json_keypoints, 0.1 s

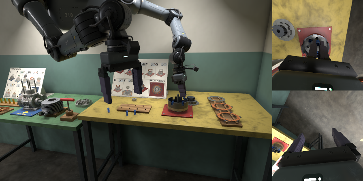R 603 -44 275, 2 3 -100, 15 -99 -3, 94. L 346 441 110, 17 10 -98, 53 -85 0, 12. Base. Camera 1041 -244 431, -84 46 -29, 49 87 -4
{"right": {"points": [600.2, -48.0, 394.8, 594.4, 12.1, 276.5, 611.4, -100.6, 273.3]}, "left": {"points": [325.7, 428.7, 227.2, 354.9, 427.5, 109.7, 337.8, 455.1, 109.6]}, "base": [0.0, 0.0, 0.000]}

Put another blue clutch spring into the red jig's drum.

{"right": {"points": [600.3, -48.5, 395.0, 594.6, 11.5, 276.6, 611.6, -101.2, 273.5]}, "left": {"points": [324.8, 430.6, 204.1, 351.4, 434.6, 86.7, 340.6, 451.9, 86.6]}}
